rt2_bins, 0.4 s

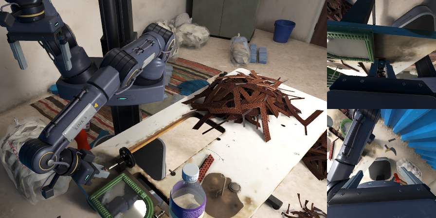R 445 -72 1117, 0 0 -100, 0 -100 0, 110. L 540 57 808, -45 45 -77, -70 -71 0, 20. Camera 1035 261 1422, -80 -3 -60, -4 100 0

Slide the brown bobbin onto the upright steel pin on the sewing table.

0 128 128 128 128 128 128 0 136 162 165 106 101 138 233
